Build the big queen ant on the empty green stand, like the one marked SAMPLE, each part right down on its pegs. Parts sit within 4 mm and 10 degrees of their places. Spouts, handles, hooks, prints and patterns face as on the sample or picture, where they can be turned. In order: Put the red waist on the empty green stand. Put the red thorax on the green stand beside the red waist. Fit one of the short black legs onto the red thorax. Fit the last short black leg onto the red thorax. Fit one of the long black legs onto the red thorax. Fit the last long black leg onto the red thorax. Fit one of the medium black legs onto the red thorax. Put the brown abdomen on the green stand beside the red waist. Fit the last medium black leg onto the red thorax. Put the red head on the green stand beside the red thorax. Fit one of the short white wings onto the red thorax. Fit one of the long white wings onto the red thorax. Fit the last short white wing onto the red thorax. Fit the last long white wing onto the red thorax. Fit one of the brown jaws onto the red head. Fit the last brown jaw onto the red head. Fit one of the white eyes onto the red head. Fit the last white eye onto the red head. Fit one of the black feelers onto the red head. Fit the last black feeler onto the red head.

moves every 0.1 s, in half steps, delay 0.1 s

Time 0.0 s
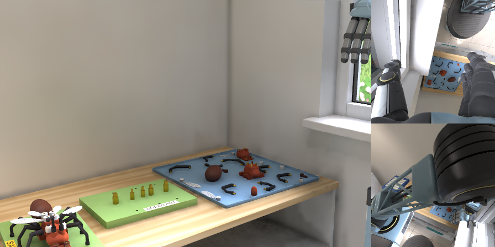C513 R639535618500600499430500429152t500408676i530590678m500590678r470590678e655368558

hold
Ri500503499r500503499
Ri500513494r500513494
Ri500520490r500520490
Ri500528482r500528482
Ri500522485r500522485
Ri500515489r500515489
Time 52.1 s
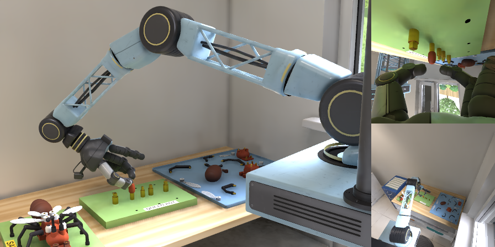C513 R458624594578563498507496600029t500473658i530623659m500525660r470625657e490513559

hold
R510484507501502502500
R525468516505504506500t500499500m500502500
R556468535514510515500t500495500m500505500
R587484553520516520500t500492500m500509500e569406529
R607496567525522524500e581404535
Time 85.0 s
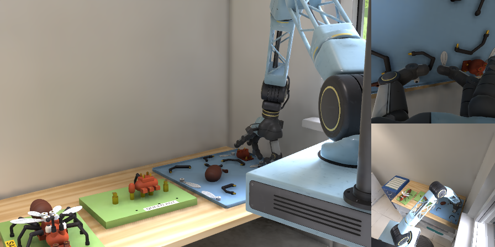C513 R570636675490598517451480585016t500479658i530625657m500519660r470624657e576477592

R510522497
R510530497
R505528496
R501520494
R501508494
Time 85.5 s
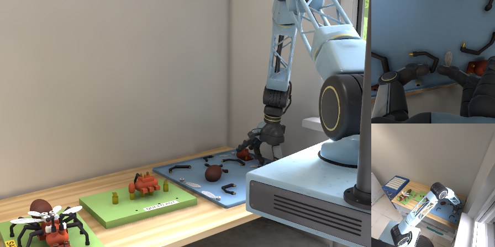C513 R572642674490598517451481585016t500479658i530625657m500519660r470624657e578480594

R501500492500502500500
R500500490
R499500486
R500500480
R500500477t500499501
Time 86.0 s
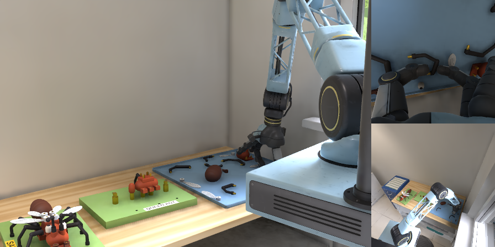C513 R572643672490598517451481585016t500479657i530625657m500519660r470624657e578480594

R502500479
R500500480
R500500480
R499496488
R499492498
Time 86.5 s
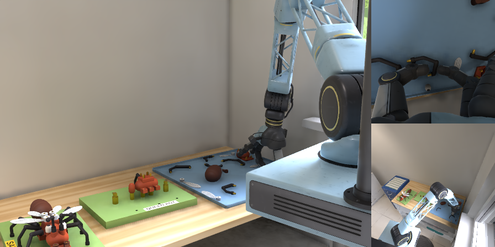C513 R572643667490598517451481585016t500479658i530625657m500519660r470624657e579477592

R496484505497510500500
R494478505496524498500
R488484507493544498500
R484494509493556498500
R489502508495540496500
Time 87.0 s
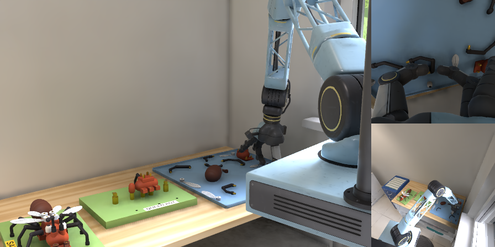C513 R571639667493599516466483592017t500479658i530625657m500519660r470624657e571476590

R497502502498516497500
R503498500
hold
hold
hold
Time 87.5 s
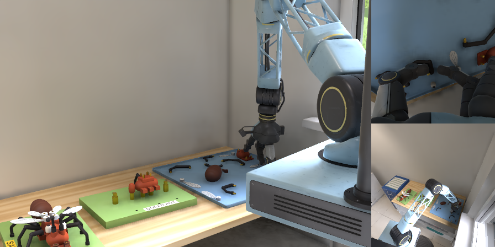C513 R570639668497599514483486598017t500479658i530625657m500519660r470624657e563478590

hold
R503506500507482502500
R507512500511464504500
R510518500514462505500
R506522501510474503500t500502500m500498500
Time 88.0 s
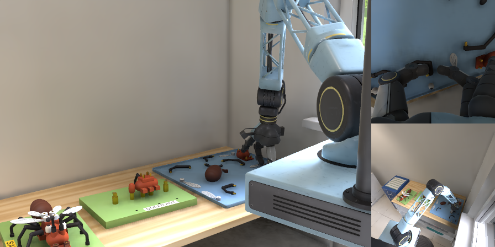C513 R570640668495598517471482594017t500479658i530625657m500519660r470624657e569477591

R500518500506486501500t500505500m500495500
Rt500505500
Rt500505500m500495500
R501508502t500504500m500495500
Rt500504500m500495500
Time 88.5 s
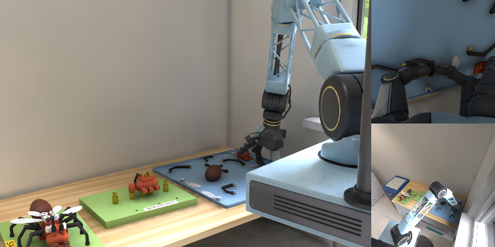C513 R571643668492598520460478589008t500483658i530625657m500514660r470624657e576478592

Rt500504500m500495500
Rt500499500m500499499
Rt500501498i500495504m500496497r500496504
R500506500501500502500i500493506r500494505
R500506500t500502499i500493506m500495498r500493506
Ri500492506r500492506
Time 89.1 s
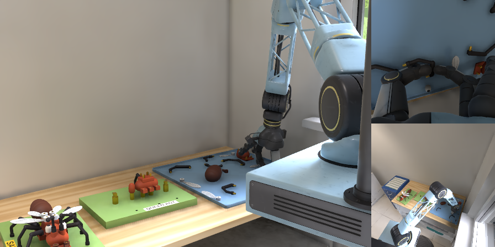C513 R571643668491598520460478589004t500484657i530621660m500511660r470622660e577478592

Ri500492506r500492506
Ri500492506m500496498r500492506
Ri500492505r500492505
R500502500t500503499i500495503m500495497r500493504
R500478500t500504499i500495503m500493497r500493504
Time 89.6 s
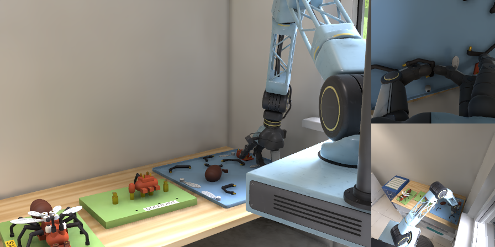C513 R571643668491598520460478589004t500484657i530610669m500511660r470610668e577478592

R499452498500502500500t500505498i500493504r500492505
R488442491500506497500i500492504r500492504
R474456479501514494500m500493496r500493504
R463476470503520490500i500495503r500495502
R458486464504524489500i500495502r500496502e399484458
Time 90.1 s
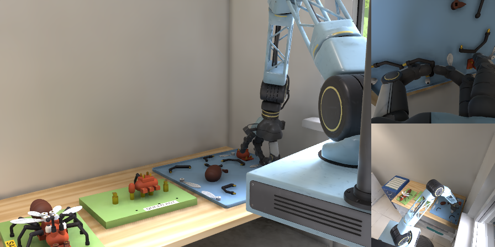C513 R569634667493598521463478590003t500484658i530600674m500511660r470599674e572471586

R456492461506526488500e396492458
R457494462506528488500e396496455
R457496462506526488500e395502453
R458496464506524488500e396506451
R458498464507524490500e393512447
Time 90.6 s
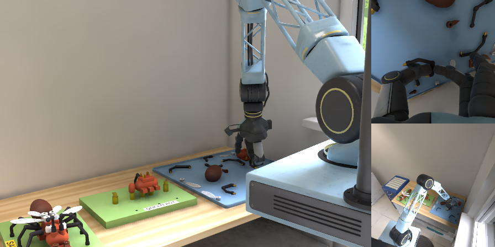C513 R558631658507596525483476596003t500484658i530595676m500511660r470595676e547468576

R458496464507524490500e392516443
R458498464509524488500e395520439
R458498464510524490500
R458498464510524490500
R458498464510524490500e401534427
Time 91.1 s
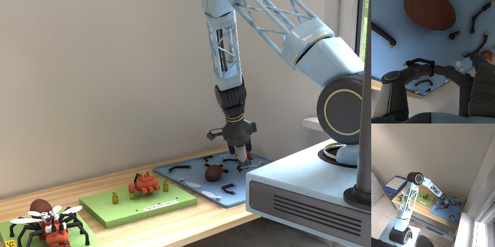C513 R548630649521593529501470595003t500484658i530595676m500511660r470595676e522472562

R454498462512524489500e405538423
R454498462514524489500e408540417
R453498458514526489500e410546413
R450498457516526491500e413550410
R446496455517528490500e417554402
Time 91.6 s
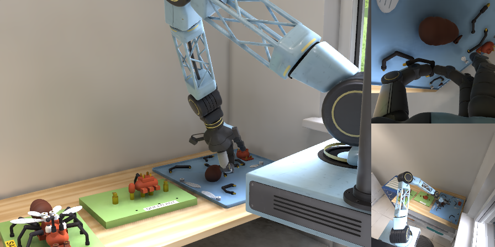C513 R537629639535588533519459589003t500484658i530595676m500511660r470595676e499481543

R443496450522530489500e421560397
R438498447524530489500e428562394
R435498443526532488500e435566393
R436498445529532488500e440578393
R445502454524526489500e449578406
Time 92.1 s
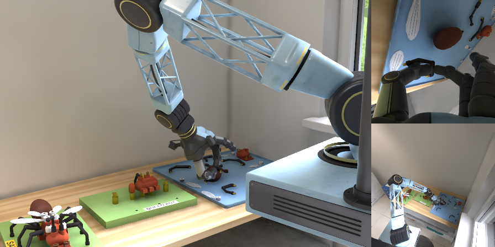C513 R522628626551578537537442572003t500484658i530595676m500511660r470595676e480494518

R458506464520518493500
R474510475514514495500
R482514483508510497500
R490514493503504498500
R497514500
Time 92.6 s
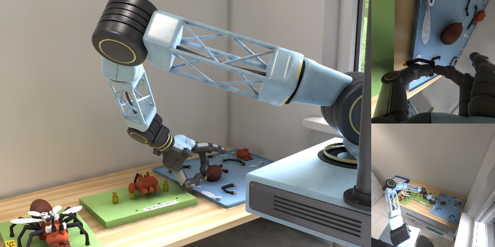C513 R512629618562568539544429555003t500484658i530595676m500511660r470595676e471510501

hold
hold
hold
hold
hold
R491498492498504511500
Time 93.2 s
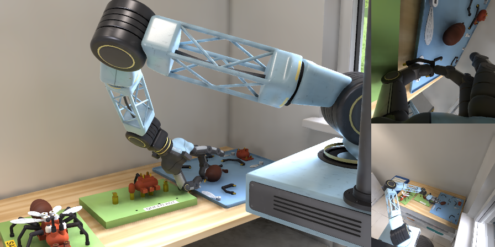C513 R512631618562568539543428555003t500484658i530595676m500511660r470595676e470512500

R485496484495508524500
R487490482488512537500e540408543
R492488483481512544500e553392558
R492484486478510547500e567386570
R492484486476510548500e577390580
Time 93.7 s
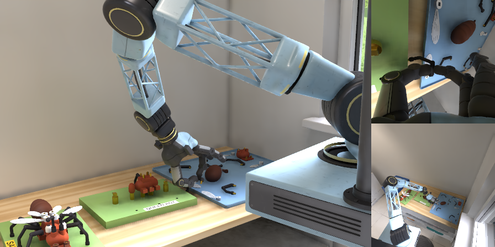C513 R508630614545585528564448556003t500484658i530595676m500511660r470595676e477496507

R489488486473510548500e583400588
R489490486473508548500e588412591
R490492487474506542500e591424595
R490492490478506537500e587438590
R494494495485504524500
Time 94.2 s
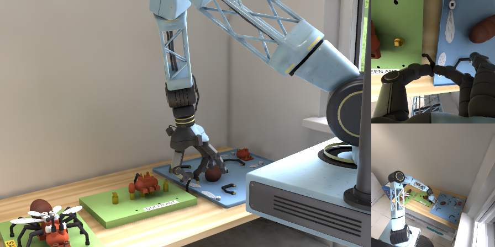C513 R505628610510599507581487558003t500484658i530595676m500511660r470595676e497473527

R498498497
hold
hold
R509480506
R514460509500496500500
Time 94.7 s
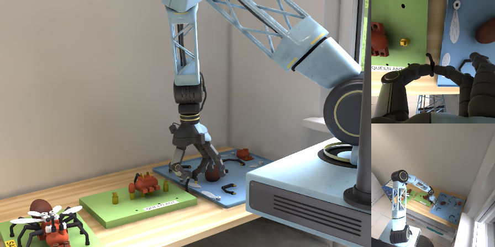C513 R504627609503600503582496557003t500484658i530595676m500511660r470595676e504468534

R506448505498482501500
R492450496494464502500
R479464488488442504500
R472478483486424505500
R471490482486416508500
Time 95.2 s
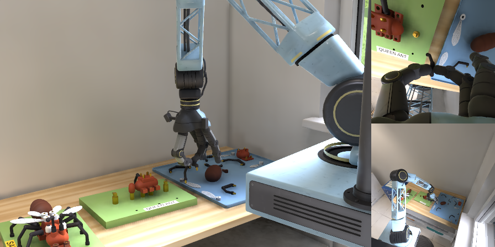C513 R503616608501600498561501580003t500484658i530595676m500511660r470595676e512460533

R468494481486416511500
R468496481487416512500
R470500483488416514500e530498537
R468500481489416518500m500494497e530500537
R470500480490418520500
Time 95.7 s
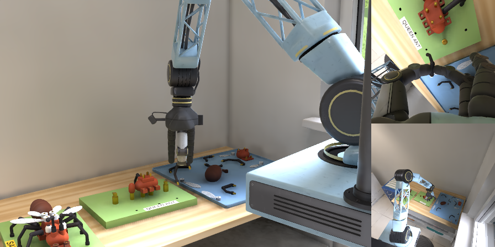C513 R495615603497599487489513599003t500484658i530595676m500511660r470595676e521457542

R471498482491418522500
R470498480490418523500
R468498481491418524500
R470500483493418528500
R471500482494420529500
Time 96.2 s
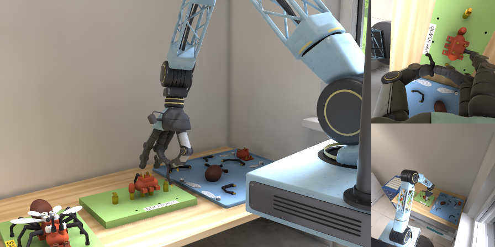C513 R487615598492596475423510563003t500484658i530595676m500511660r470595676e530458552

R471500482494420532500
R468500481494420532500
R471502482495422534500
R471506482496426535500e525520544
R474510482496432535500e522524543
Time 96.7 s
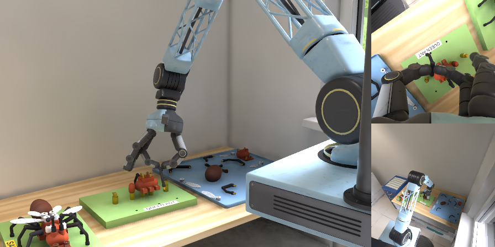C513 R479615593487592464401485497003t500484658i530595676m500511660r470595676e538461563

R478516487497446530500
R483522490500460523500
R491526494501476514500
R495526496500486507500
R498522497
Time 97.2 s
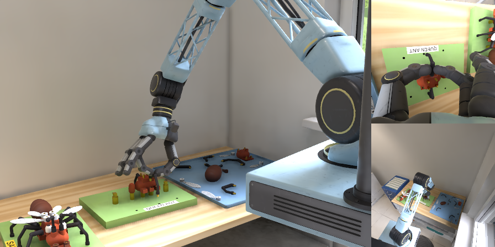C513 R474620590484589458414466461003t500484658i530595676m500511660r470595676e542468572

R500516500498500501500
R503510500
R501504502
hold
hold
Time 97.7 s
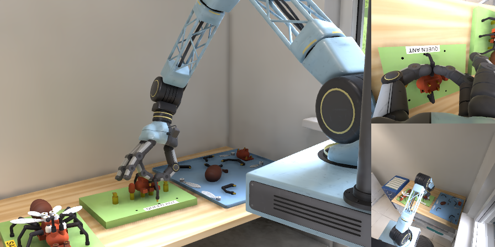C513 R474623590484589457415465460003t500484658i530595676m500511660r470595676e541471575

hold
R500502500504498495500
R500504500506496491500
R500506500504496492500
R500508500
R501508502t500506496m500494498
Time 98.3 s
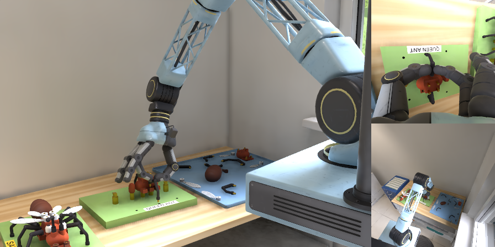C513 R474623590489590459415470458003t500484658i530595676m500511660r470595676e538470573

R500508500
R500506500
hold
R500504500
hold
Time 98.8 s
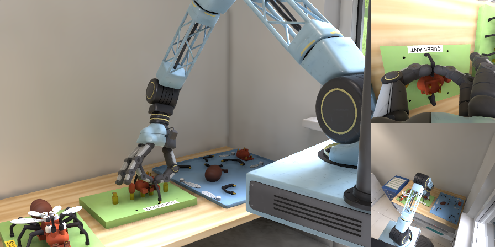C513 R474625590489590459415470458003t500485657i530595676m500511661r470595676e537471574

hold
R500500500m500491496
R500496500t500506496m500491495
R500492500
R500490500
R503490500496500505500
R503492500494502509500
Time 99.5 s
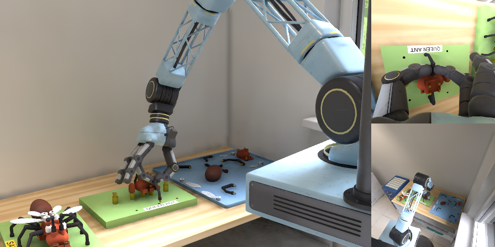C513 R474624590489590459415470458003t500485658i530595676m500511661r470595676e538471573

R504496502494504509500
R503498500496504508500
R502500499496502505500
hold
hold
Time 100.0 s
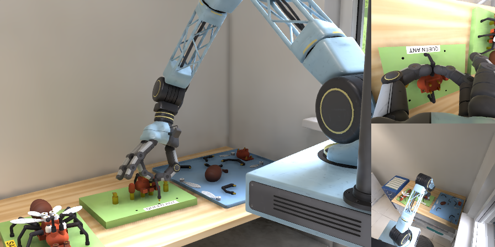C513 R475623591482588456416463461003t500485658i530595676m500511661r470595676e543471576

hold
hold
R500502500500500503500
R500504500
R502508499500502503500
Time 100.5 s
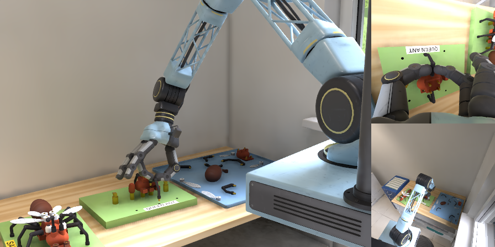C513 R474623590481588455416462461003t500485658i530595676m500511661r470595676e544471577

R500510500
R500510500
R500508500
R500506500
R500504500
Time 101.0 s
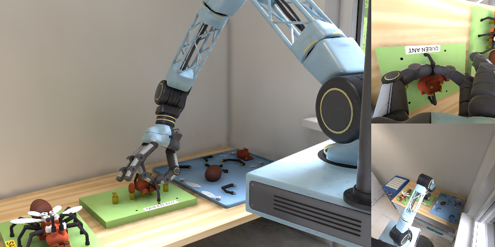C513 R474625590480587455416461462003t500485657i530595676m500511661r470595676e544473578

hold
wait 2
R500502500t500507496m500488494
R500504500m500488493
R500508500497498500500
R500512500
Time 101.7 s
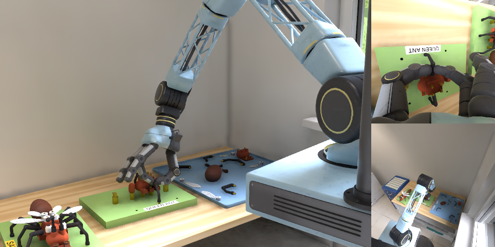C513 R474626590480587455416461462003t500485658i530595676m500511661r470595676e544473579

R500514500496500498500t500508495
R498514501
R498512501
R500510500
hold
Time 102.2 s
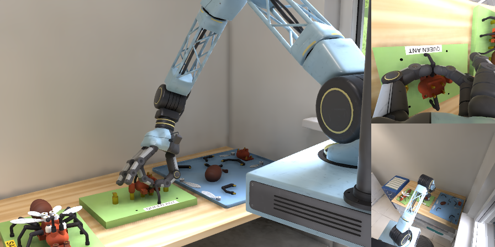C513 R474628590481586453416461462003t500485657i530595676m500512660r470595676e543476580

hold
R500504500t500504498m500492497
R500502500t500501500m500498500
R500500500t500499500m500501500
R500498500
R502488503t500498500m500501500
R503476508t500498500m500501500
R503468508t500496500i500505498m500505500r500505497
R501470504i500517491r500517491
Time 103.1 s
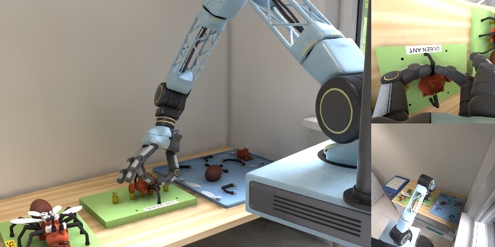C513 R475625591481586453416461462006t500484657i530595676m500513660r470595676e544474580

Rt500497501i500520489r500523486
R500494500i500519488r500519488
Ri500515489r500514489
Ri500510492r500509493
R501496502t500499500m500502500r500506495
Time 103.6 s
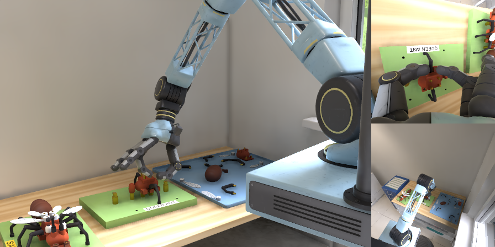C513 R475621592481586453416461462014t500480658i530618663m500517660r470618662e545472578

R501478504502502499500t500499500i500503497
R502458513501508494500e498472474
R508458537504524485500r500502498
R512478566506542475500i500501499
R517500590507556470500
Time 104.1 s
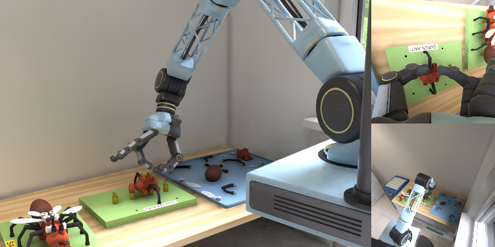C513 R476615595482588456412465468017t500479658i530624657m500519660r470622660e544468574

R517514600509562468500
R518522604512564469500
R518524604513566470500
R519524603514568472500
R519526603514570475500
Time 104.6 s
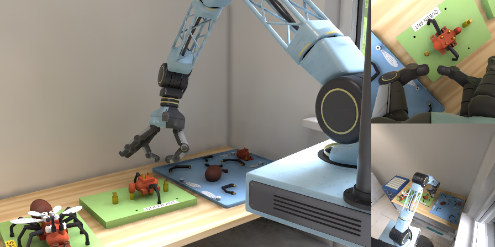C513 R480618620486595471402492519017t500479658i530624657m500519660r470622659e536471572

R518526604516570478500
R521526604518570481500e450540497
R519526603518570484500
R518526604519570486500
R519528606520570490500
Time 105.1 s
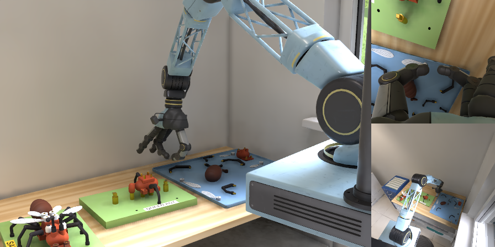C513 R486624647492599489431503573017t500479658i530624657m500519660r470622659e524481573

R519528603521570492500
R519526596521566494500
R515524586519560496500
R511522569516546498500
R510522550513534500500
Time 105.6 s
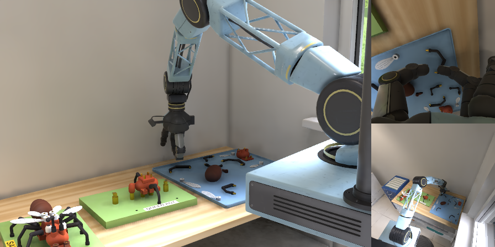C513 R491631673499600507484493598017t500479658i530624657m500519660r470622659e515495576

R507520532510524503500
R507520522507516502500
R502518513
R501514504502502499500
R500508500
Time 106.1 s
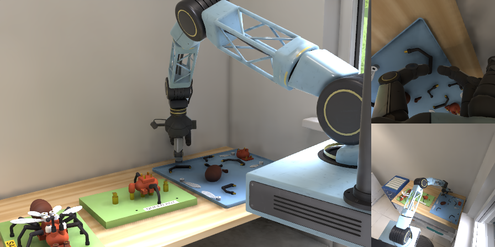C513 R493636681500599514504486599017t500479658i530624657m500519660r470622659e513503578

hold
hold
hold
hold
R502514499
R500530497501500502500
